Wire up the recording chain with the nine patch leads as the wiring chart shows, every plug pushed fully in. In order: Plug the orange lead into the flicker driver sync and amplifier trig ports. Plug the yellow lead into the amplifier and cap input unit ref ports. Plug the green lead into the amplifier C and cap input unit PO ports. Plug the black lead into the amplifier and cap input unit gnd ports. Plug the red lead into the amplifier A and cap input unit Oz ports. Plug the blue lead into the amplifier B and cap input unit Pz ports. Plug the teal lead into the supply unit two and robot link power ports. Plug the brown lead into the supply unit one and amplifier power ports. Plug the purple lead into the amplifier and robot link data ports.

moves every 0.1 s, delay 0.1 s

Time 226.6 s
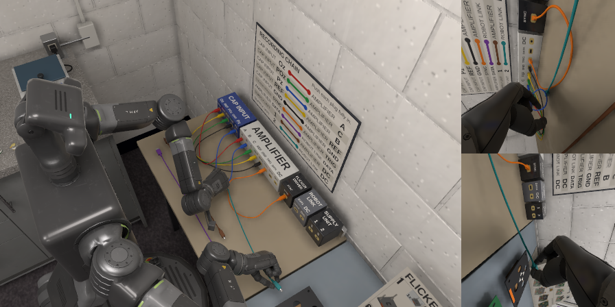C553 R531777339553571453571493570001t515535625i516557626m506545564r490543556l478542552e507713274 L484793434472570566411507455009t515471624i515436625m507457574r490460566l479460559e449725457

R482502508t500509497i502490496 L490495520500501500500
R482502508 L489497521500501500500
R483502508 L490498520500501500500
R485502507 L491499518500501500500
R489501505 L493500514500501500500
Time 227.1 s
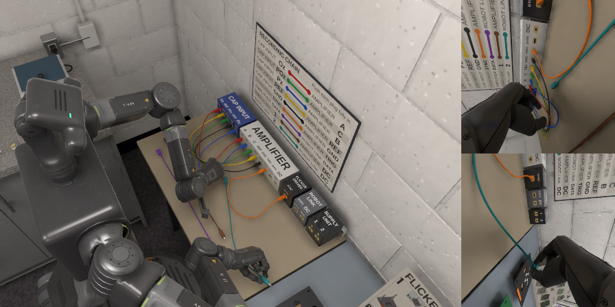C553 R523778343553571454571493570002t513534624i516556626m506545564r490543556l478542552e509718280 L480791444474571566410507457008t515470624i515436625m507457574r490460566l479460559e444721466

R493500503 L495499508
hold
L499499500
hold
hold
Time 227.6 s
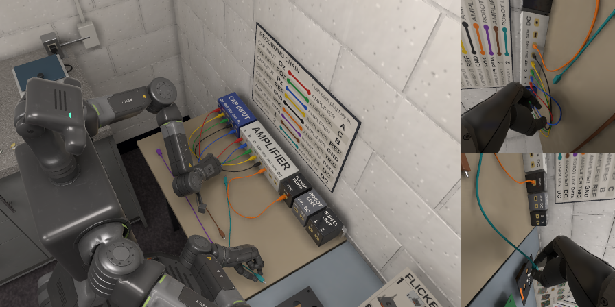C553 R520779344553571454571493570002t513534624i516556626m506545564r490543556l478542552e510720283 L478791448474571566410507458008t515470624i515436625m507457574r490460566l479460559e441720470

L502495499500503500500e504493499
Re502498503 L506491497500507500500
L515491492500511500500
L523496487500514500500t500502500i500499500
L529503484500515500500
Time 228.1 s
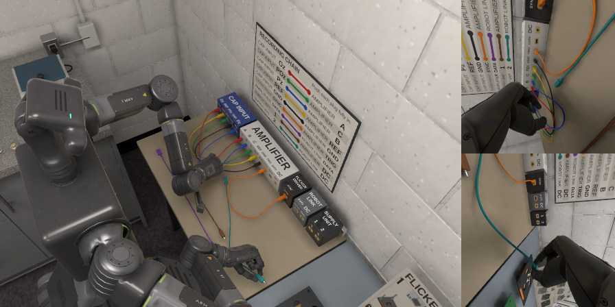C553 R520779344553571453571493570002t513534624i516556626m506545564r490543556l478542552e511719283 L481789446480571568406506466008t515470624i515436625m507457574r490460566l479460559e443717469

L529510483500516500500
L522515487500515500500e501511494
L512516493499513500500e495513500
L505513498499509499500
Rt503510498i501491498 L502508500500506499500
